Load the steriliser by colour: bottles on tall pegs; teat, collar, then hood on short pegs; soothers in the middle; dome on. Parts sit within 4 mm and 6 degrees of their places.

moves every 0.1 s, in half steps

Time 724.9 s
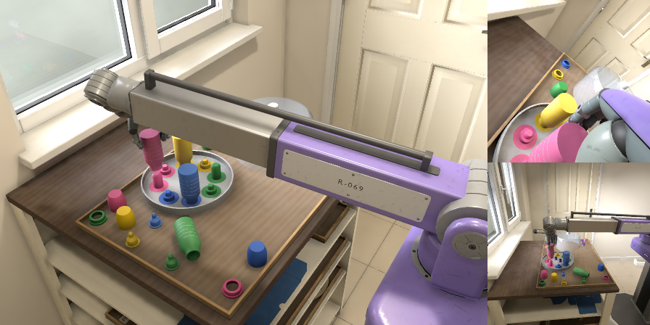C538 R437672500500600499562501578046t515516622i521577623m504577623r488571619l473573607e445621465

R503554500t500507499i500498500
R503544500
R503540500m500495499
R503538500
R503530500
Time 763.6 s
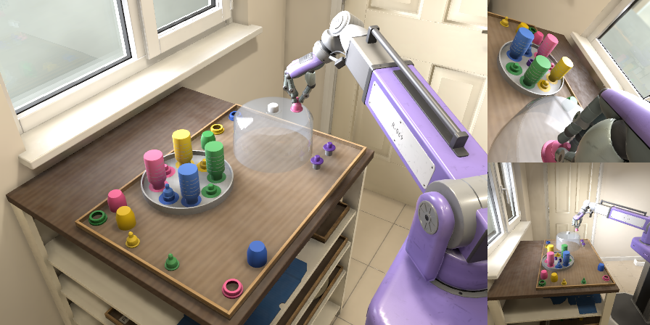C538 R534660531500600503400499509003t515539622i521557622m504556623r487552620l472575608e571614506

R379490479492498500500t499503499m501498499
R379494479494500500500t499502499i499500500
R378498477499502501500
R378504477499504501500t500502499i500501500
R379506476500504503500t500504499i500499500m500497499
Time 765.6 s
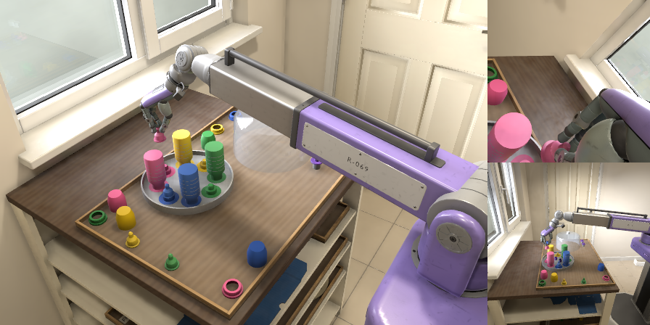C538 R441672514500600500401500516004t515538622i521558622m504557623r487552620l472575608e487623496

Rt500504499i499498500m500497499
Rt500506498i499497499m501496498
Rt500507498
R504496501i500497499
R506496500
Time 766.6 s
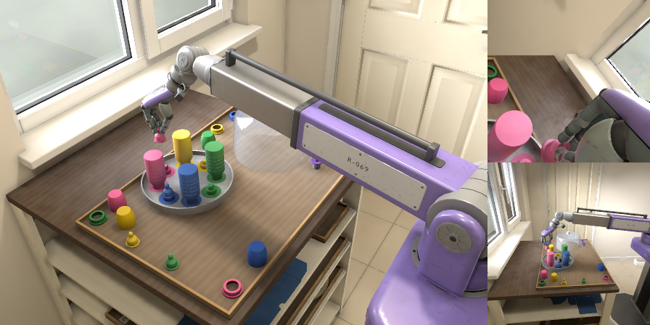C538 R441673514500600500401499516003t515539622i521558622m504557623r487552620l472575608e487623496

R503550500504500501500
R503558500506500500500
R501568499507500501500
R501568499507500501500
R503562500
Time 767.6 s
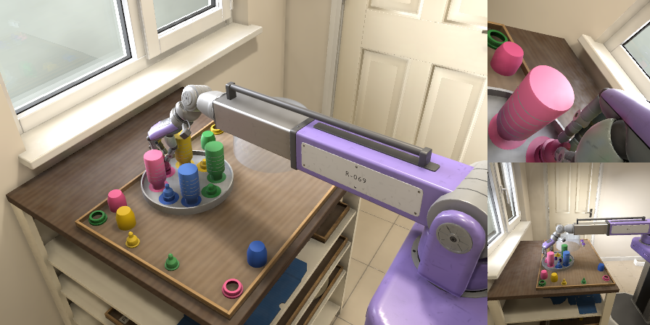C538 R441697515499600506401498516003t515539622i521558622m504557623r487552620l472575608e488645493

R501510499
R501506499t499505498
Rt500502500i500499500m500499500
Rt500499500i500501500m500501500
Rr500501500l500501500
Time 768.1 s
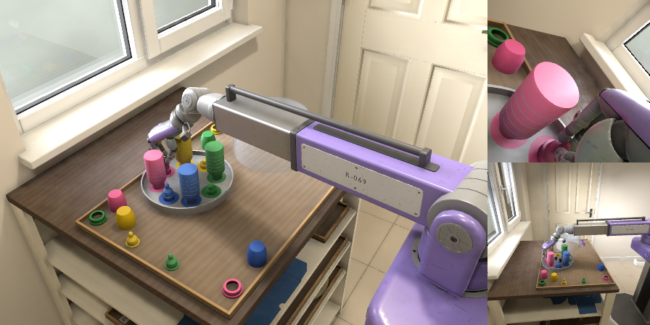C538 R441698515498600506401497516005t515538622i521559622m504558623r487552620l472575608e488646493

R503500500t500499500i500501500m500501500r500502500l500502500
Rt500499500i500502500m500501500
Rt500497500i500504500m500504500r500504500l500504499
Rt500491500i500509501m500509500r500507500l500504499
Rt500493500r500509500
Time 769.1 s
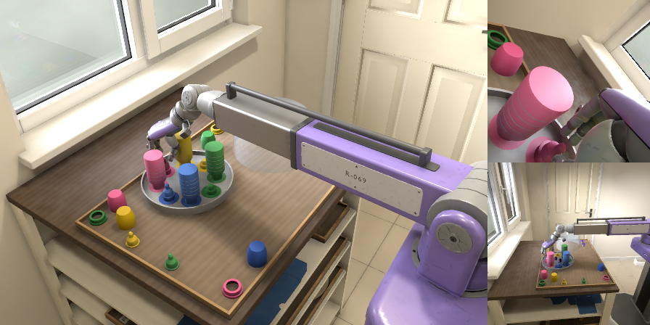C538 R441695515498600506401497516022t515530622i521568623m504566623r487566620l472578607e488645493

R501430499i500497500l501497501
R501412493500502500500l501496501
R500402483500504500500t500498500i499500500m500501500r500502500
R493416452499510499500i500501500l500499500
R487440424497514500500l500499500
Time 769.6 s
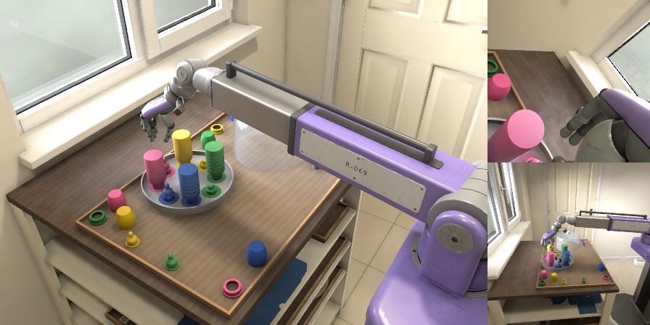C538 R440676509499600506402498521023t515528622i521567623m504567623r487567620l473574608e488628489

R482464400497518500500
R482478394497520500500l500498500
R481494393497522500500l500498500
R481504393497522500500l500497500
R482516394496520502500l500497500
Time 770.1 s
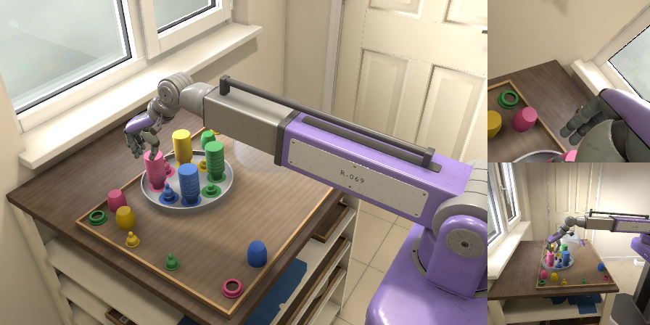C538 R435673483500600504407499538024t515528622i521567623m504567623r487568620l473571608e484624463

R483524396496520502500
R484536399496520502500
R482544403497518500500
R484554410497516500500
R485562417497516500500
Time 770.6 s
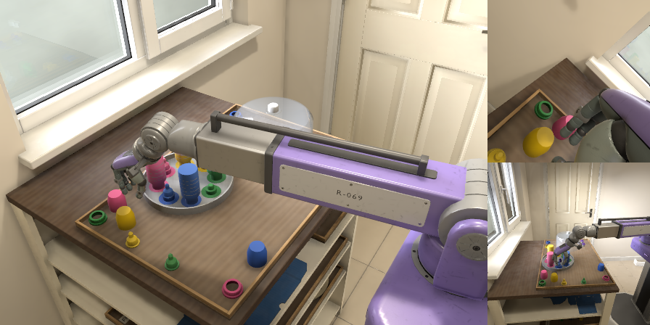C538 R430684459500600501414499552024t515528622i521567623m504567623r487568620l473570608e480632440

R488564428497514500500
R492560442497512500500
R495550459497508500500
R498536473499506501500
R500518486
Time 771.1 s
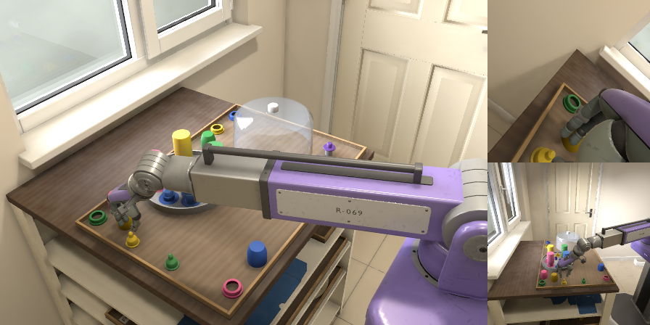C538 R428697448500600500419500559024t515528622i521567623m504567623r487568620l473570608e477644427

R501504496
hold
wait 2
R503508503
R503518503
R503524503
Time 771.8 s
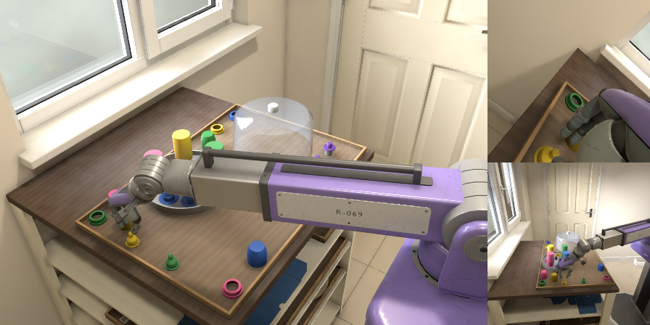C538 R428699448500600500419500559024t515528622i521567623m504567623r487568620l473570608e477646427

R501524501
R501520501500500500500
R503516500
R503510500
R503506500
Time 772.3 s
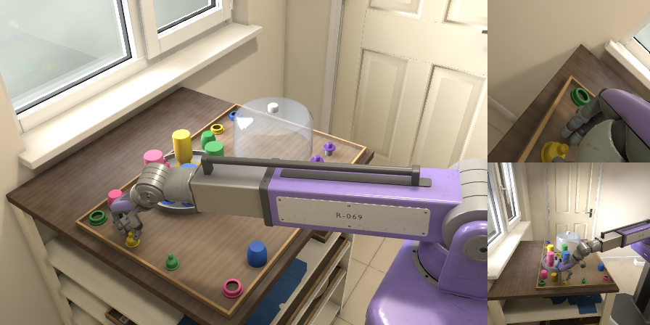C538 R428704448500600500419500559024t515528622i521567623m504567623r487568620l473570608e477650427

R501502501
hold
Rt500502500m500497500r500497500l500498500
Rt500505500i500497500m500494500r500494500l500495500
Rr500494500l500495500
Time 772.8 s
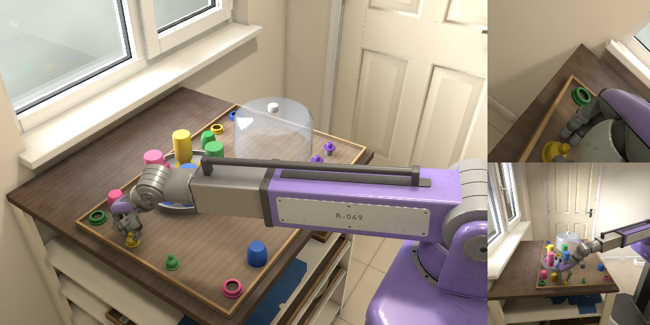C538 R428704448500600500419500559018t515531622i521566623m504563623r487564620l473567608e477651427

Rt500505500i500497500m500494500r500494500l500495500
Rt500504500i500496500m500495500r500494500l500496500
Rt500504500l500496500
Rt500504500i500496500l500496500
Ri500497499
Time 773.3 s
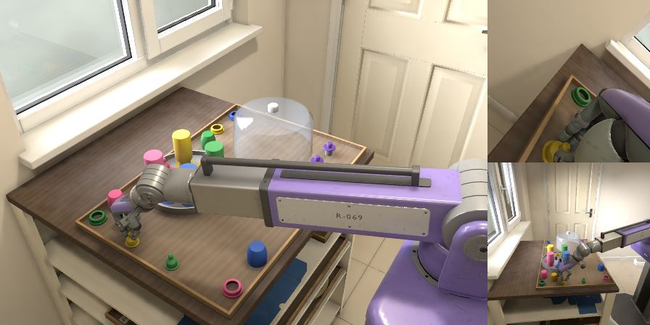C538 R428704448500600500419500559007t515536622i521561622m504557623r487557620l472560608e477651427

Rt500500499i499500500m500498500l500497500
Rt500504498i500499500m500497499r500496500l500495499
Rt500506498i500498500
Rt500505499i500498500
R503494500i500498500m500497499r500498500l500499500
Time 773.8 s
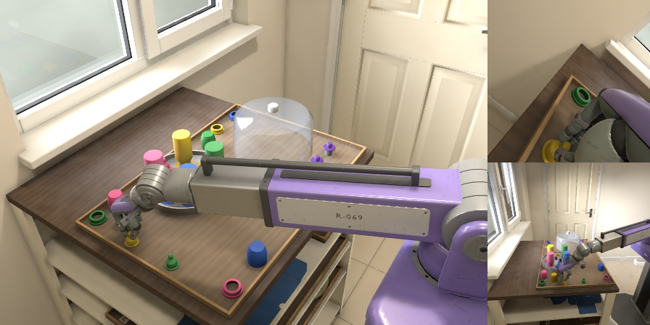C538 R428704448500600500419500559004t516538621i521559622m504557623r487553620l472555607e477651427

R503486500t500505498i500497499
R503476500m500496498
R504458501t500506498i500497499m500496498r500499500l500499500
R504440504t500506498i500497499m500495498
R512420520500508500500
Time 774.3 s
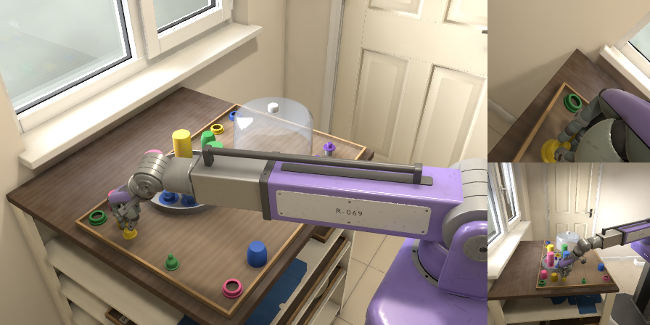C538 R428695448500600500419500559003t516539621i521558622m504556623r487552620l472554607e477644427

R522412538499516499500
R534412557500524500500
R541422570500530500500t500508497i499496499
R547434578500534500500t500509497
R549440585500536500500t500510496i499495499m501495498
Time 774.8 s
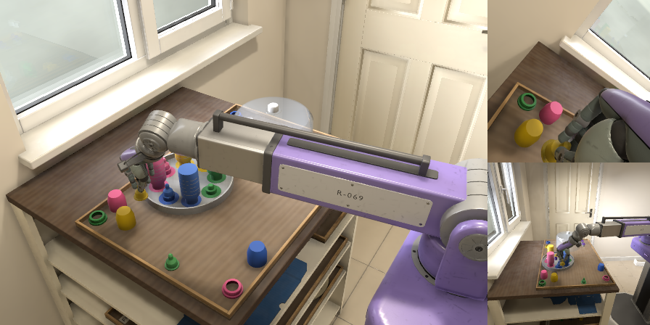C538 R437676463500600499435500576002t516540621i521559622m503555623r487552620l472554607e481628434

R552450588501538499500
R550456589501540499500t499509497i500494499
R552464591501540499500t499508497
R552470591501538499500t499505498i500496499m500496498
R553478589501538499500t499504499i500498500
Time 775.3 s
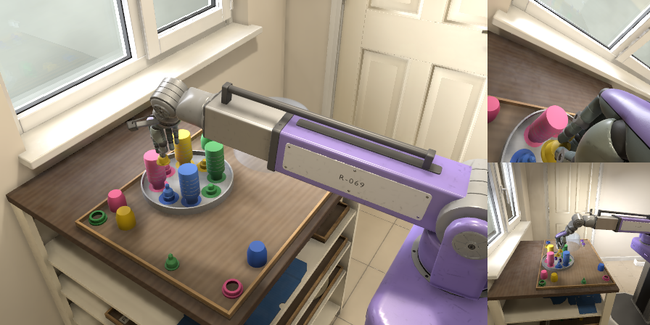C538 R449667485500600499462501593002t515539621i521558622m504555623r487552620l472554607e485620447

R552482591500540500500t499502499i500499500m500497499
R550488589500540500500t499502499i499500500
R550494589501538499500t499501499i500501500m501498499
R553504589501538499500t499501500
R552512588503538500500
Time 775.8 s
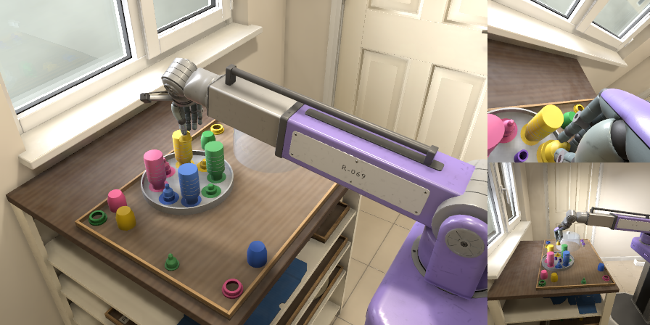C538 R461666507500600499494501600005t515537622i521559622m504555623r487552620l472554607e487618463

R546520580503536500500t499504499i500499500m500498499
R540522571501532499500t500505498
R532522553500524500500t500504499
R523518536500516500500t500503499
R513510518t499502499
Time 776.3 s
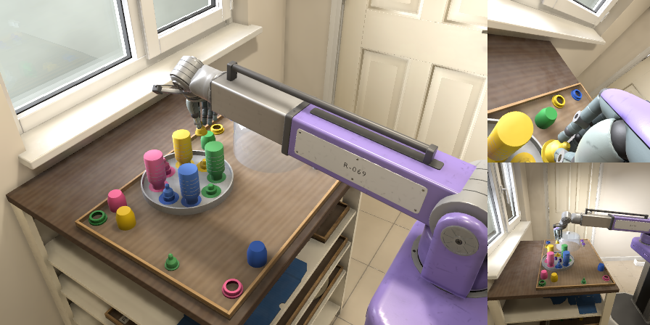C538 R469671521500600499516501599004t515538622i521559622m504556623r487552620l472554607e488622476

hold
hold
R501498499
Rt500504499
R503506500
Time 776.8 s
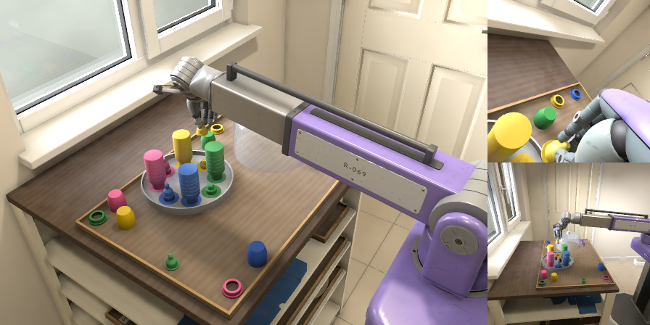C538 R469672521500600500516500599004t515538622i521559622m504556623r487552620l472554607e488623477

R503520500501502499500
R501538499
R500554497501500499500
R501562499501500499500
R503570497
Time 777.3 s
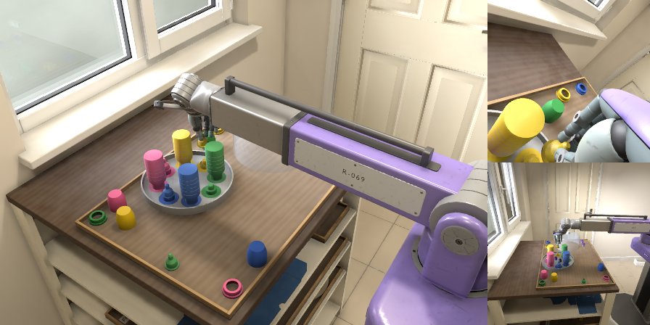C538 R469683521502600501517499599004t515538622i521559622m504556623r487552620l472554607e487632476

R503564497501500499500t500502499
R503556497501500499500
R501542499
R503532500t500503499
R503524500t500504499
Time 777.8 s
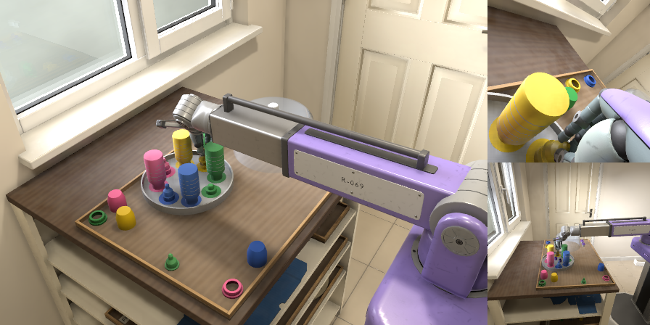C538 R469696520502600501517498599004t515538622i521559622m504556623r487552620l472554607e486643476

R503518500
R501512499i500498500
R501508499
R503504500t500502500i500499500m500499500
Rt500500499i500501500m500501500
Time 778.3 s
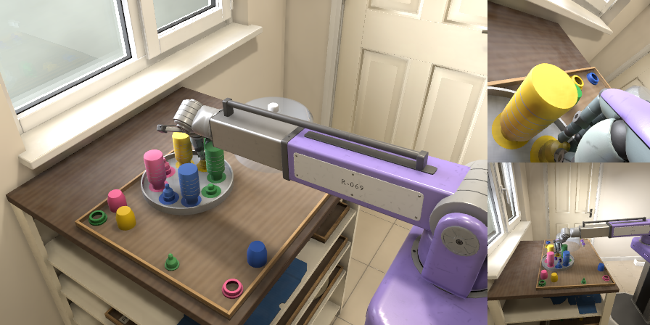C538 R469698520502600501517498599004t515538622i521558622m504556623r487552620l472554607e486646476

Rt500499500r500501500l500501500
hold
Rt500499500i500501500m500501500r500502500l500502500
Rt500498500i500502500m500502500r500502500l500502500
Rt500495500i500505501m500506500r500506500l500505501
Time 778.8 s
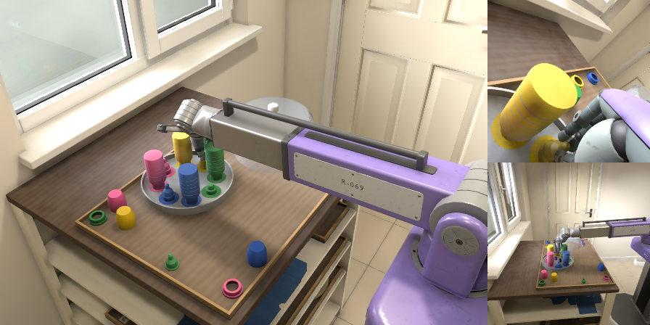C538 R469698520502600501517498599008t515536622i521561622m504558623r487554620l472556607e486646476

Rt500493500i500506501m500508500r500507500l500510501
Rr500511500l500510501
Ri500502500r500507499l500509500
Rr500506500l501503500
Rl501502500
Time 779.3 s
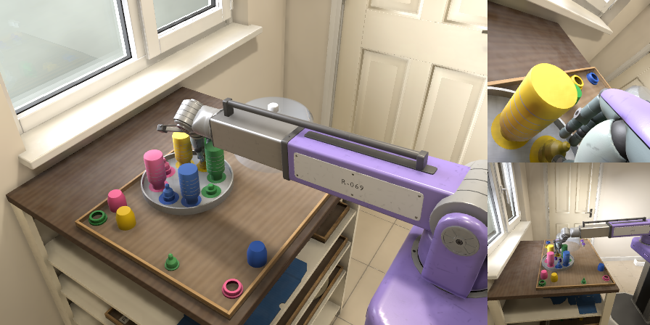C538 R469698520502600501517498599021t515530622i521565623m504565623r487565619l472567608e487646476

R500492500
R500478500
R501456499
R503434500
R501416490t500499500i500501500m500502499r500501500l500502500
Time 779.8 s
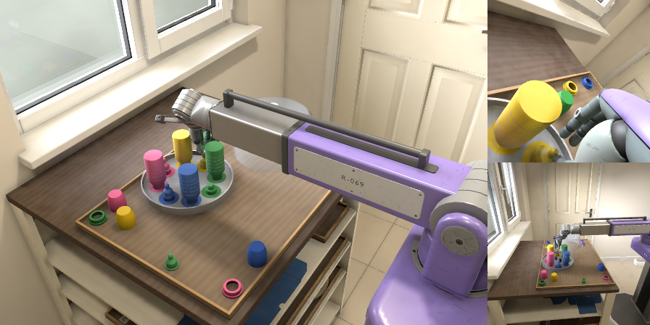C538 R469689520502600501517498599021t515529622i521566623m504566623r487566620l473568608e486640476

R499404472
R494410442497500500500
R490430415
R483454396496502502500
R482470386496502502500
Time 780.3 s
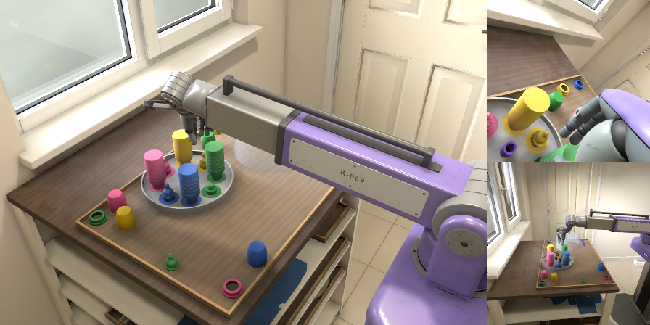C538 R466672503502600500518500598023t515529622i521567623m504567622r487567620l473570608e485624463

R483482382494500503500
R485490380493500502500
R485500380
R482508380494502500500
R483518382
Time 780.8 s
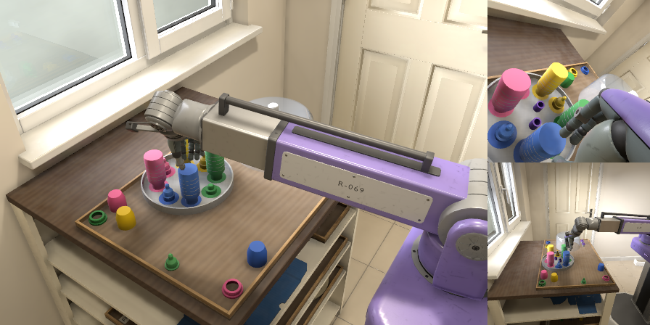C538 R461671473501600496518503598023t515529622i521567623m504567622r487567620l473570608e483622440

R483526384494500503500
R485536386493500502500
R483544390493502502500
R485554394493502502500
R485562400
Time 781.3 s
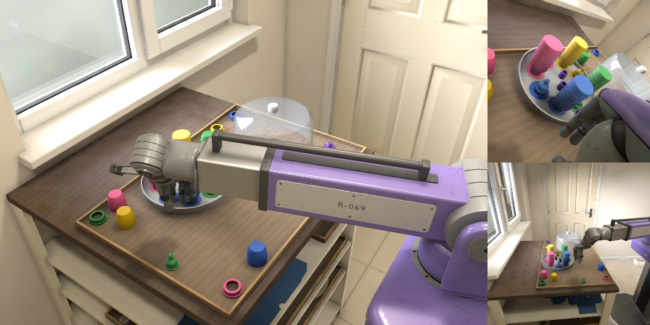C538 R457682446499600493519507598023t515529622i521567623m504567622r487567620l473570608e481629418

R488566411496500502500
R490566424496500502500
R493558441
R496544460
R498528476
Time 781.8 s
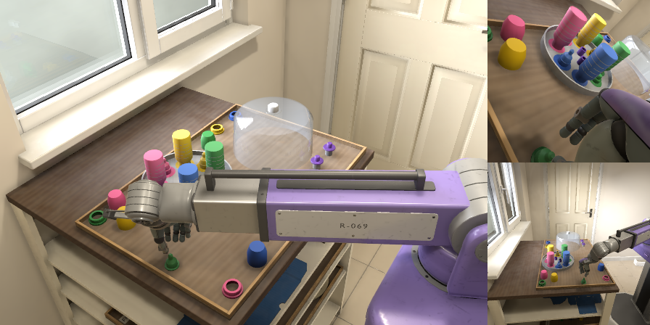C538 R455696430499600491519509598023t515529622i521567623m504567622r487567620l473570608e479641404

hold
hold
R501496501499500501500
hold
R501500501
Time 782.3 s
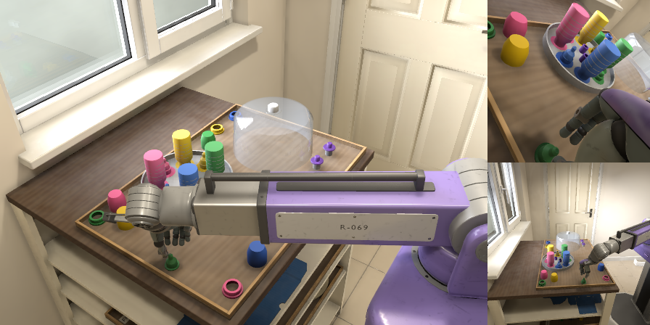C538 R454697430498600490519510598023t515529622i521567623m504567622r487567620l473570608e479642403

R503508503
R503518503497500500500
R503524503
R503524503
R501520501
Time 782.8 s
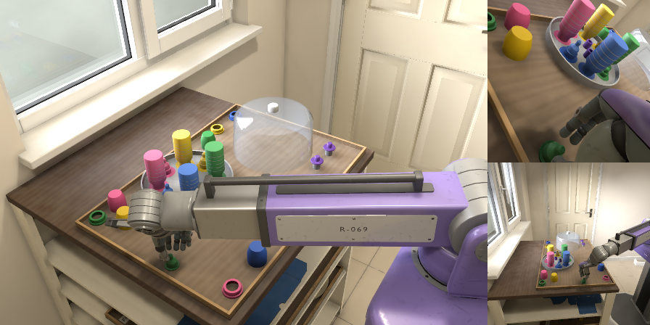C538 R455702430498599489519511598023t515529622i521567623m504567622r487567620l473570608e479646404

R501516501
R501510501
R503506500t500501500i500499500m500499500r500497500l500504500
R503504500t500504501i500495500m500496501r500494500l500501500
Rt500504500r500494500
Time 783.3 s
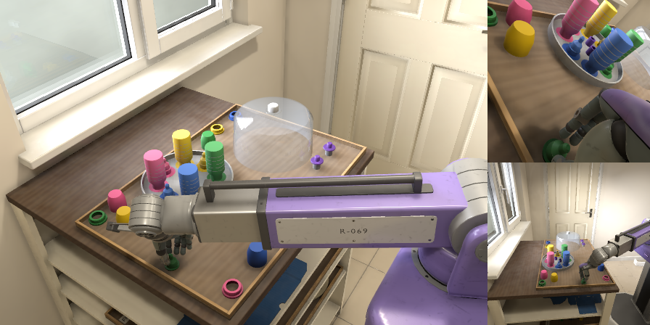C538 R454704430498599489519511598019t515530622i521564623m504565623r487563620l473572608e479648404

Rt500504500i500495499m500496500r500493500
Rt500505500i500496499m500494500
Rm500494500
R501498501t500504500i500499500m500495500l500504500
Rt500504500i500501501m500497500
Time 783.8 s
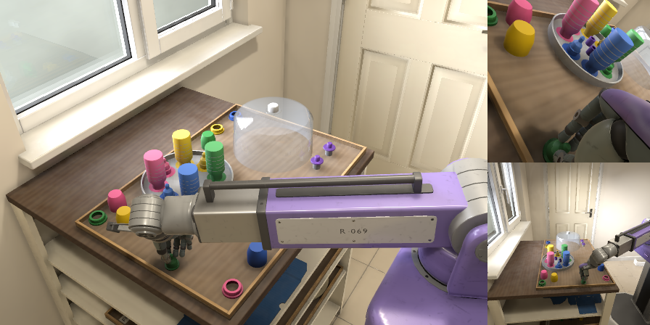C538 R454704430498599489519511598007t515536622i521559622m504558623r487558620l473572608e479648404

Ri500501500
Rt500502500i500499500
Rt500502499i499500500m500498499r500498500l500501500
Rt500506498i499498500m500497499r500496500
Rt500505498
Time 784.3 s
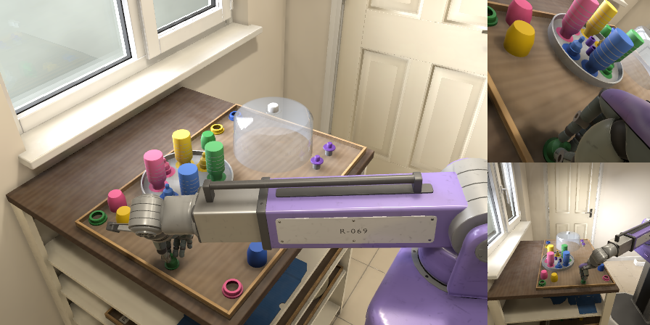C538 R454704430498599489519511598005t515539622i521560622m504557623r487555620l472575608e479648404

R501496501m501497499r500497499
R501494501t500505498i500498500m501496499
R503486500t500506497i500497499
R504476501t500506498m500496498r500499500
R504456504499502501500
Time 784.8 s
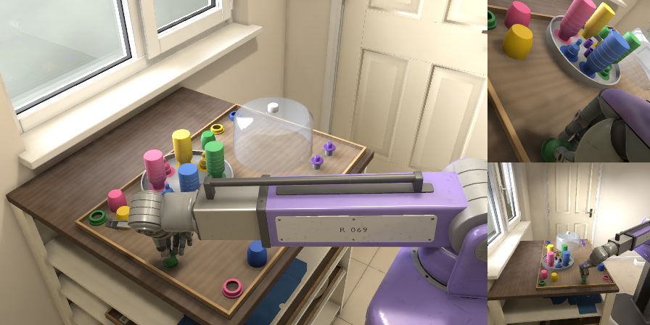C538 R455701430498599489519511598004t516539621i521559622m504557623r487553619l472575608e479646404

R505440513499508501500t500506498i500496499m500495498
R515426536499524501500m500496498
R523420563497540503500t500507497
R530422581496552504500t500508497i500496499m501495498
R533426590496558504500t500509496i500495499
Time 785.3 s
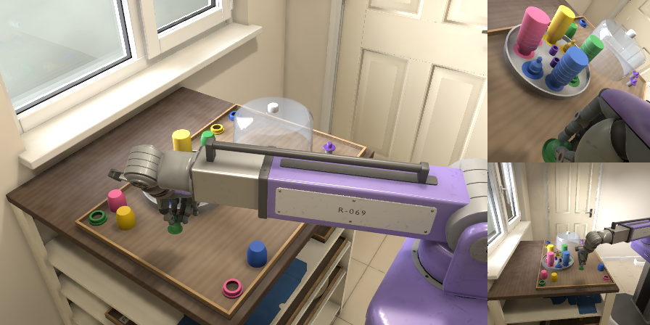C538 R459684442492599488545515588003t516540621i521559622m504557623r487552619l472575608e478632415

R533434590496560504500t500509497
R535438591497562506500
R533446590497562506500m500494497
R535452591499562504500t500507497i499497499m500495498
R535462591499560504500t499505498i499498499m500496498
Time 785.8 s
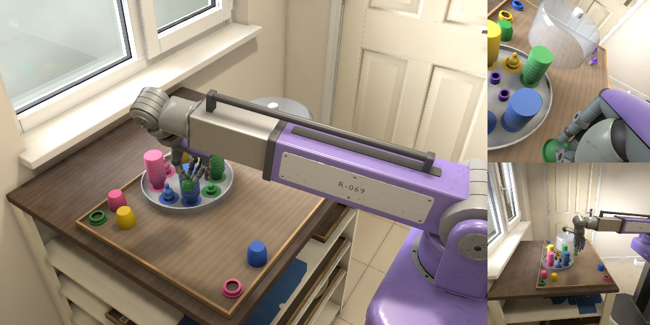C538 R466670465482598492582519553003t516540621i521558622m504557623r487552619l472575608e477619438

R535470591500560506500t499503499i500499500m500497499
R536482590502560507500
R535492588502560507500i500499500
R530504581503554506500
R527514570502548504500t499503499
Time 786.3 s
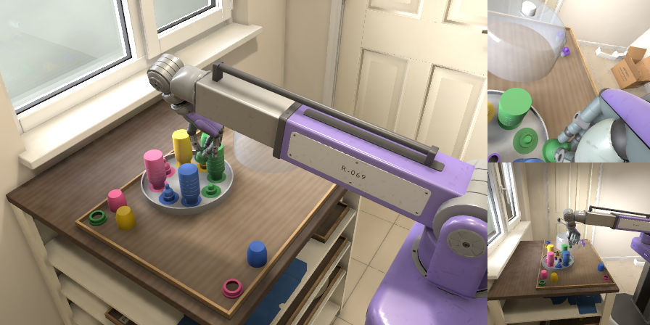C538 R473668486475597503597524509004t515539622i521558622m504557623r487552619l472575608e480615463

R521520553502538504500
R516520538501526501500i500499500
R509512520500514500500
hold
hold
